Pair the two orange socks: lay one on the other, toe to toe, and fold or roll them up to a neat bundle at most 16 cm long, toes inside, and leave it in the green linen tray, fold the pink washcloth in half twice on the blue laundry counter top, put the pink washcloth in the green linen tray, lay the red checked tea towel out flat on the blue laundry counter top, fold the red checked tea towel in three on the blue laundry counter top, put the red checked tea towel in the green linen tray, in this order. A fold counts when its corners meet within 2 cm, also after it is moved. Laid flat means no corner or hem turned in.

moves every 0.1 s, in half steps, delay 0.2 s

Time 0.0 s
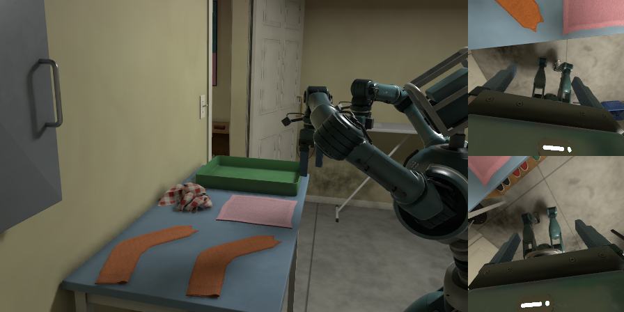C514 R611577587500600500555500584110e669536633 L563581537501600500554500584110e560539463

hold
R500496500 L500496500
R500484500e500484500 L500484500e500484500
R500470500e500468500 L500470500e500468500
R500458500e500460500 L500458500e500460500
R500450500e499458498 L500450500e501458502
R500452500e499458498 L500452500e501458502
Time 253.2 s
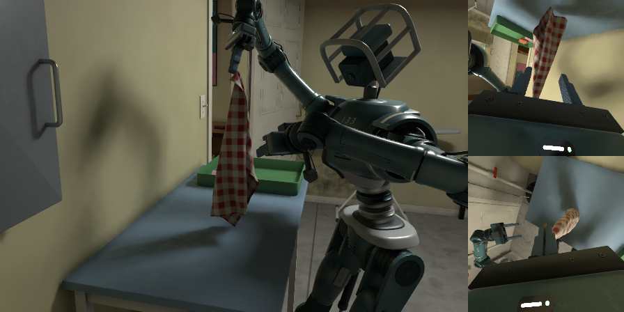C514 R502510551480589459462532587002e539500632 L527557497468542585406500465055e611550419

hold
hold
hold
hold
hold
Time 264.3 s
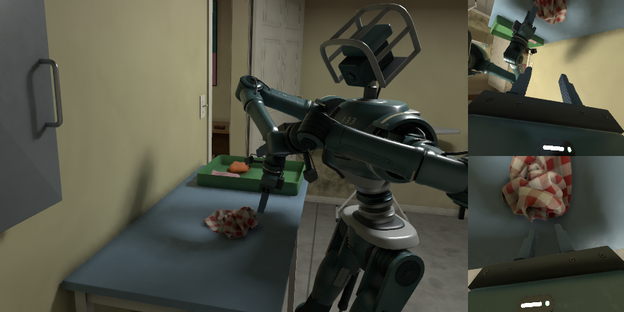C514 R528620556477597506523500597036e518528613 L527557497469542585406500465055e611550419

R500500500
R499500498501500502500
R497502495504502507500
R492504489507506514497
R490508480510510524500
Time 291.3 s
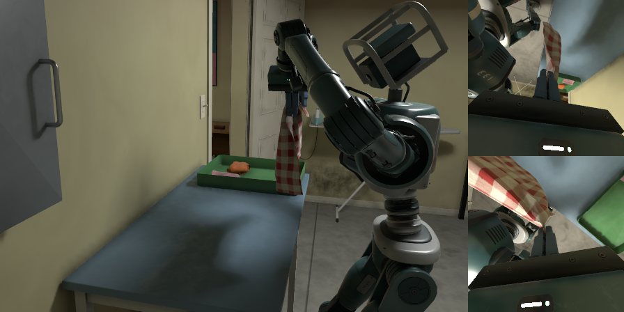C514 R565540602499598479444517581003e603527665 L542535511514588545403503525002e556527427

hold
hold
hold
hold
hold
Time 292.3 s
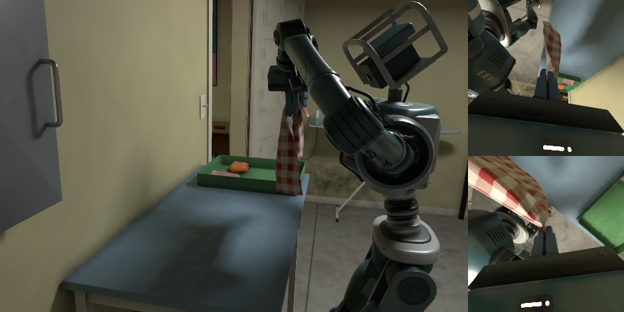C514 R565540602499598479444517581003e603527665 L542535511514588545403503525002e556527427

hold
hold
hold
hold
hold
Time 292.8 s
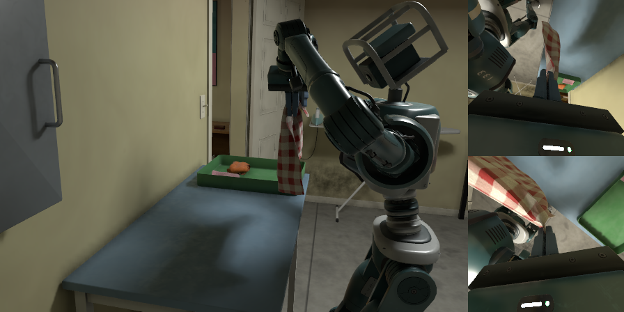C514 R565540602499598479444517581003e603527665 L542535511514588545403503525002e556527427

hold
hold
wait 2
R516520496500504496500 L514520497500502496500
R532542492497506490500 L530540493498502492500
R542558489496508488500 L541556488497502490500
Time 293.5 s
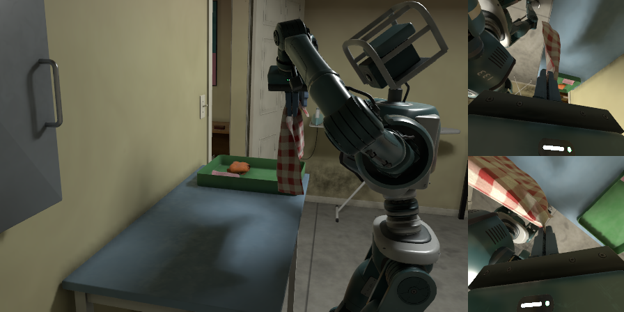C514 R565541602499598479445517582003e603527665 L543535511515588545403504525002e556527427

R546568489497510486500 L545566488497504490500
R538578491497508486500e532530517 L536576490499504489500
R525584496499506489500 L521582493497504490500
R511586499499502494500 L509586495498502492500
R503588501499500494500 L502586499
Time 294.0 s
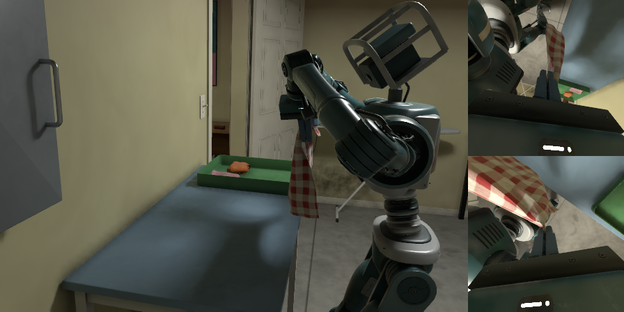C514 R576559600508597476453525585003e610534669 L553553509524587543405513527002e561536421

R500588500499500494500 L500586500498502496500
R498586501 L496586500498502496500
R484580504 L479580504497500499500e499512498
R466568509502502504500 L462570509497500504500
R447544514505504509500e485504497 L438548515494500510500
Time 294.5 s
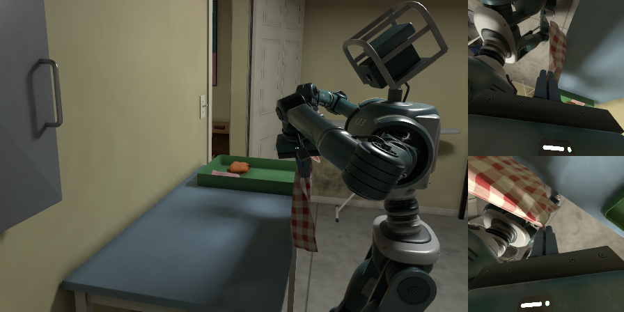C514 R576584600513596476455528585003e613545672 L553577509529587541406518528002e563545417

R432522517506504512500 L422528518493498513500
R424514519508504516500 L416520521492496515500
R424516519509506518500 L416522521492496515500
R429524519507506519500 L420530519492498515500
R431532518507506519500 L422538518492498515500e462492536
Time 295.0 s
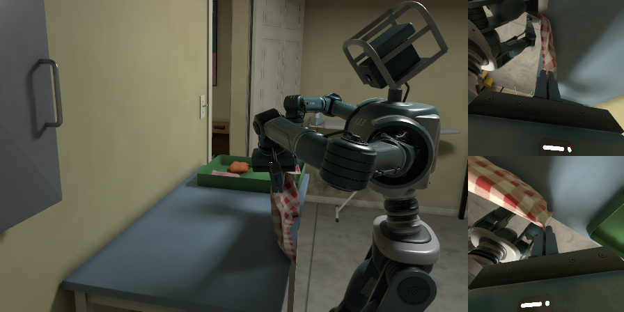C514 R559594604502598481456518588003e608547671 L534588513519591536404510526002e554543424

R432540517507506519500 L426544518491498514500e463492537
R432544517508506520500 L428548517491500514500
R435546518508506520500 L430550516491500514500
R439546516508506520500 L431552516492498511500
R442544514507504521500 L436552515492498511500
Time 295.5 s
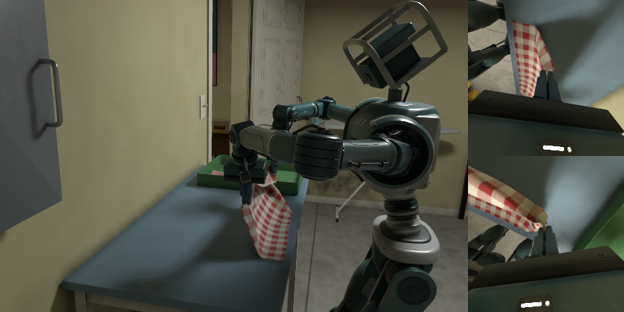C514 R540604609484598489459504591003e602550669 L513601518507596528403500525002e543542434

R445542515506504520500 L438552515492498511500
R448540513507506519500e483510493 L440550515493498508500
R452540512508506520500 L442550514493500508500e475510542
R455538512508504520500 L444550514493500508500
R456538511508504520500 L444548514495498507500
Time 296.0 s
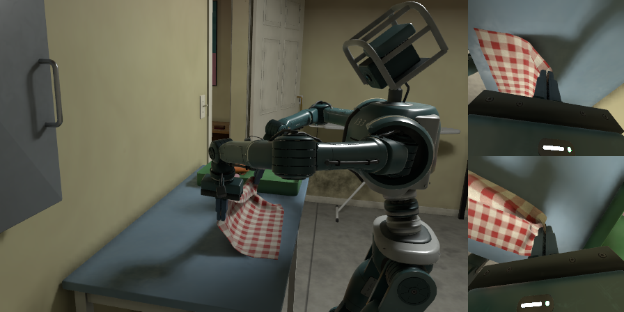C514 R524616613466594497464490593003e597555667 L495615522499598520403494523002e534546446

R456536511509504518500 L446550513495500507500
R460536510508504516500 L448546513495500507500
R464534510506504512500 L456540511497498506500
R469532509505502509500 L463534510498500505500
R472530508503502505500 L468530508498500505500
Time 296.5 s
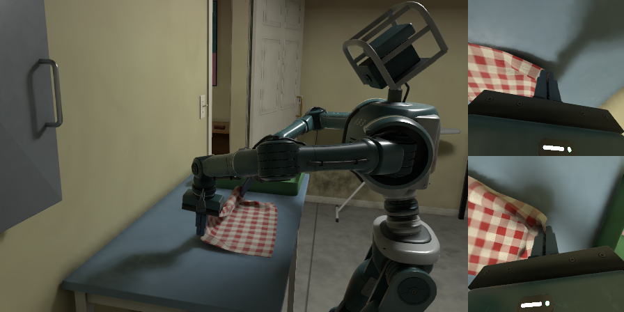C514 R512627616451587506470477593003e592561665 L481629526493599515403490523002e527552459

R476526506502500504500 L471526506498500505500
R486514503 L484516504500500504500
R496504500501500502500
R500500500
L499498498
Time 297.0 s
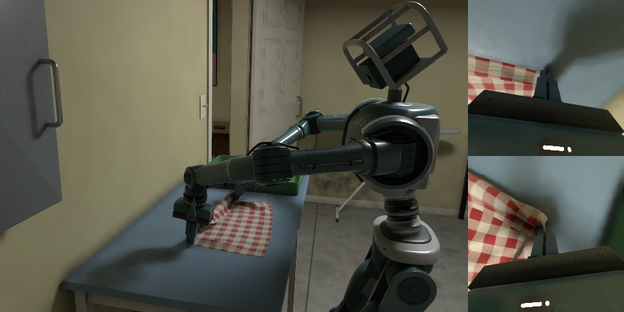C514 R506633618448585508471474592003e588565662 L474635528489598514404486524002e525556466

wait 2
L500500500
hold
R498500501
R486500503 L492500502501500502500
R470498507498502501500 L482500505500500504500
R460498510498504501500 L476500506501498506500
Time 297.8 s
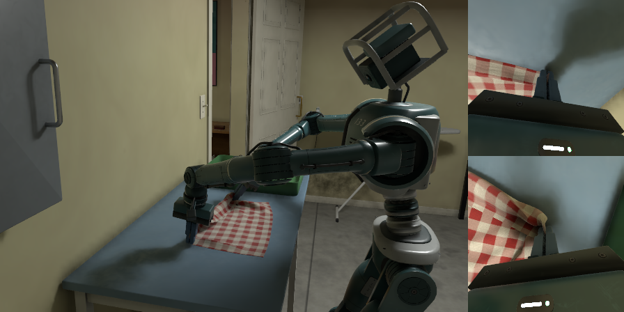C514 R506633618447585508472474592003e588565662 L474635527489598514404486523002e525556466

R458498511 L477500508502498508500
R460498510498502501500 L477500508502500508500
R464498510498502501509 L479500507501500506510
R474500507500502500500 L482500505503500505500
R484500504500500500515 L486500503503500505518
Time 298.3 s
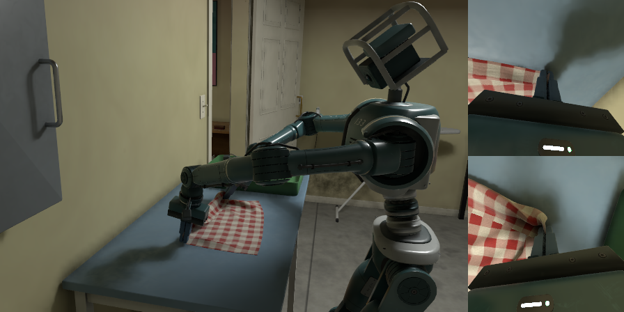C514 R496633620447585508474475593003e583565658 L468635529484598515405481523002e525557468

R488502504 L489500501501500506500
R488502504500500500504 L490500503502500508504
R486502503501502497500 L484498504502500508500
R481500503 L481498503502500508500
R478500505501500497500 L480500506502500508500
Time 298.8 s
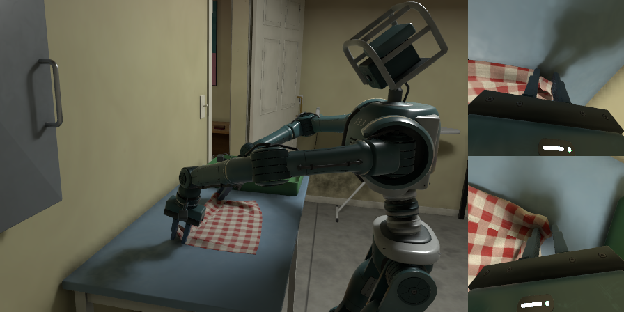C514 R491633622447585508474475593025e581565656 L464635530478596517406474522025e525558469

R479496504501500493504 L480498506502498508504
R489478501497510490500 L488482504500498504500
R502456490489522488503 L497464499495500498503
R510444477484534486500 L502452499493504495500
R515442465481546485500 L503452501493510495500
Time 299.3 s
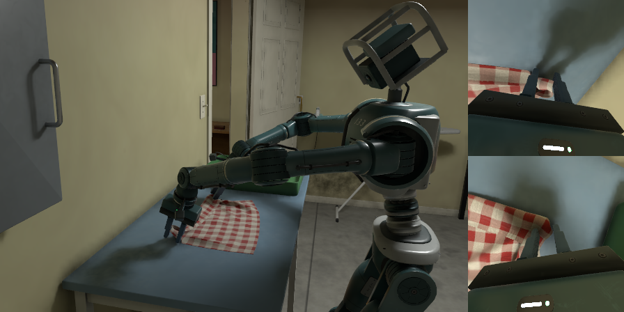C514 R486631622453588509476477594029e576564653 L459634531472594517408468521029e524558470

R517458451477552491500 L502466499492516497500
R519476441476556497500 L502482499491522500500
R520486435478558500500 L500490500492526502500
R519488436480558501500 L500494500494528501500
R519490436479558499500 L500494500493528499500
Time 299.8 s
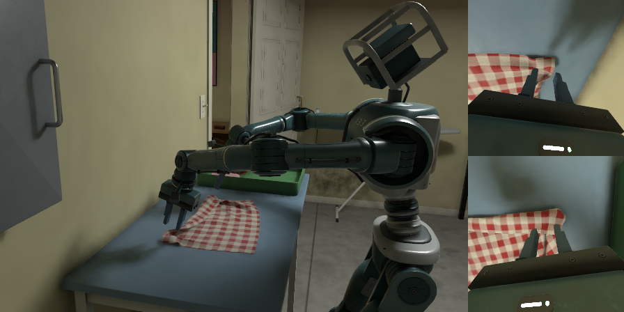C514 R491619611465593509518498598032e571560649 L460623531476596513410473534032e524553472

R518490434478558500503 L500494500493528499500
R519490436479558502500 L500492500494526501500
R520488435480560501500 L500492500494526501500e500492504
R520488435480560501500 L500492500494528501500e497490508
R519490436481558503500 L499494498494528501503
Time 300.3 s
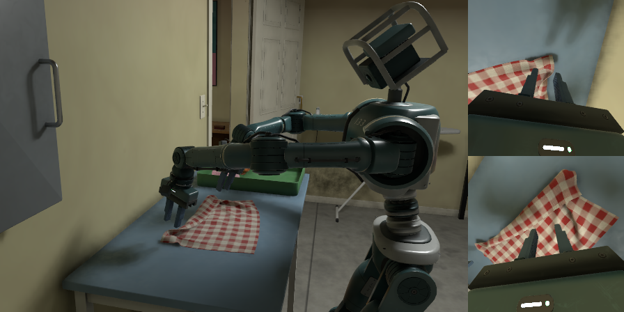C514 R496616593469595509567515573035e566561642 L459621531479597513423475558032e524552473

R518490434481558503500 L499494498494526501500
R519492436482560500500 L500494500494526501500
R519492436482560500500 L500494500494528501500
R519496436483560502500 L500496500494528501500
R520500435483560502500 L500500500494528501500
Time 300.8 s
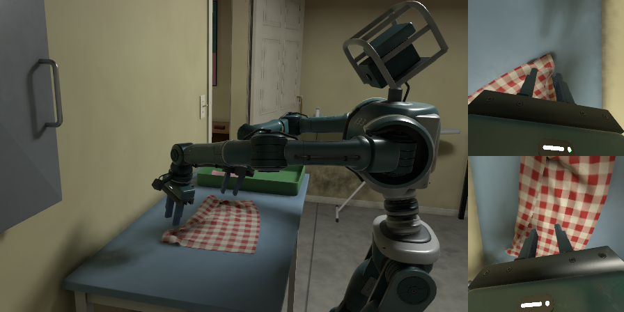C514 R501613575472596509594526521035e560563631 L459619531481597512441479578035e524551474

R519504436483560502500 L500502500494526501500
R519510436483560502500 L500504500496526500500
R519512436485558501500 L500504500496528500500
R518514434485558501500 L500506500496528500500
R519514436485560501500 L500506500494526501500
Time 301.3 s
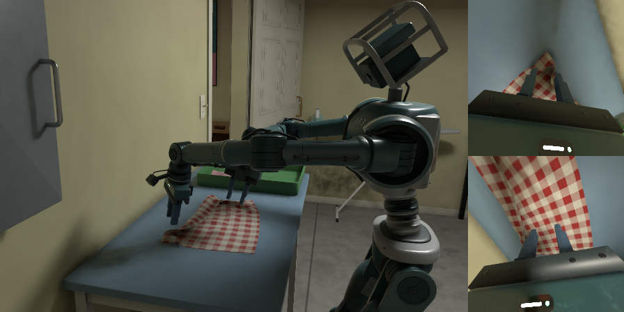C514 R507613557475597509589526463035e555567618 L459619531484598512464483592035e524552475

R520516435485560501500 L500506500494526501500
R519514436485560501500 L500506500496528500500
R519514436488562502500 L500506500496528500500
R519514436488562502500 L500506500496528500500
R520516435488560502500 L500506500496528500500
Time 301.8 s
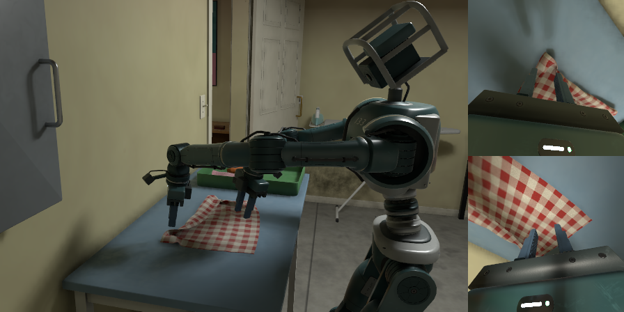C514 R512617539479597508553518417035e553573603 L459621531486598511490488599035e523553477

R520516435488560502503e502500443 L499506498496526500503
R517514437489558501500 L499506498496526500500
R516512440489556501500 L500506500497526499500
R516512449491548500500e510500454 L501506502498522501500
R511508465494534501500e504490469 L500504500498516501500
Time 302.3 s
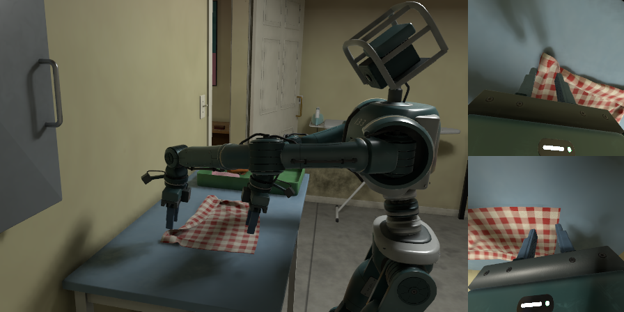C514 R517621521483598509499509400038e554576586 L459623530489599510516492598038e523555479

R504504482496518502500e502492486
Re499496498
R500500500
R500500500500500500500
hold
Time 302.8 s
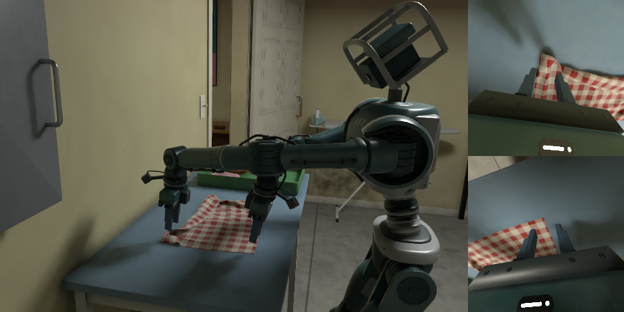C514 R520623513484598508472504404038e556575578 L459623531490599510528493596038e523556480

hold
R493514508502496499500 L490514498499496503500
R488530515504492498500 L481530499501492506503
R485544519504490498500 L477546499501490506500
R485550519504490498500 L477552499501490506500
R490546512502492499500 L487546500502494504500
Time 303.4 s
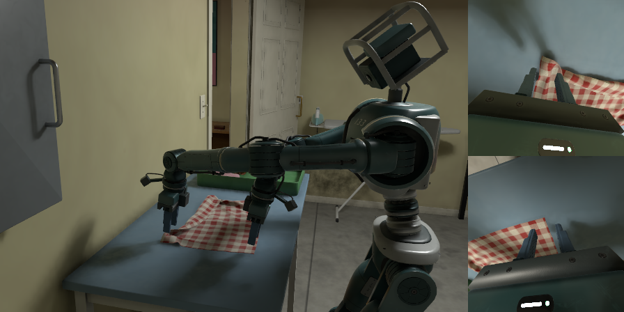C514 R518627514485598509474505403038e556576578 L457626530488599510525493596038e523558481

R497534504501498502493 L496534500501498502492
R501518502501500502500 L499518503
R503506505500500500486 L502506504500500500488
R503506510 L502506508
R502506512502500499492 L503504514500500500490
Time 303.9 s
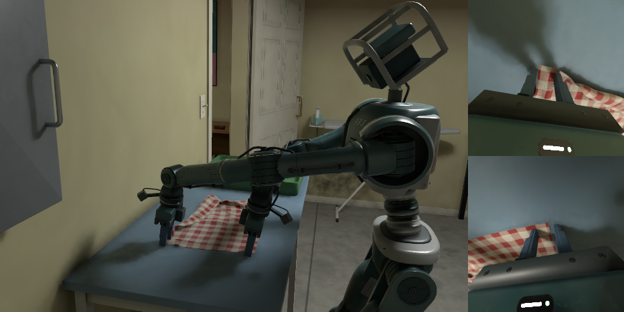C514 R516636517484598510479507402031e557579579 L454637530484598510521493598033e524564485

R502506512 L504504516
R500506513502500499492 L503504514502500499492
R500506513 L504504512
R501506511499500498495 L502506508500500500495
R500506509 L501506506
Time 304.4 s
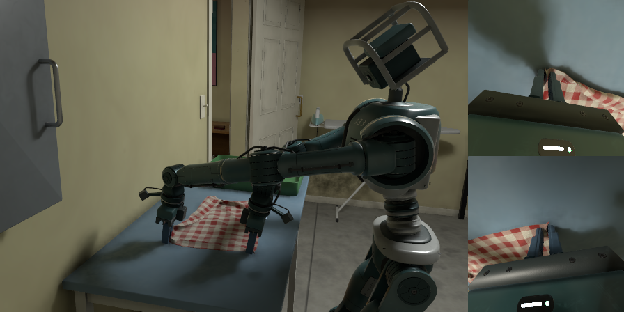C514 R517636519484598510480507402008e556580582 L454637533484598510521493598007e524564487

R502508508 L501506506
hold
R500504504502502499500 L500504500
R499490503 L500488500
R499476503 L499474498
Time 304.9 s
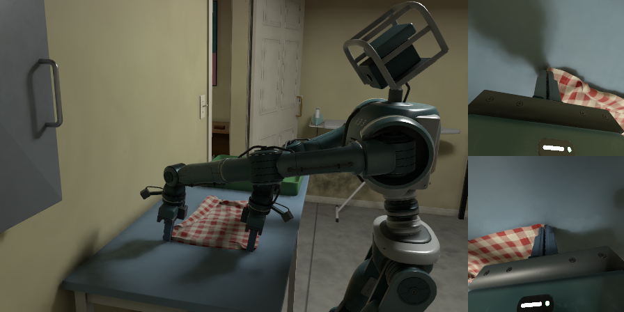C514 R517636520484598509480506402002e556580584 L455637534484598510521493598002e524564488

R501478502 L499476498
R502490499
hold
hold
hold
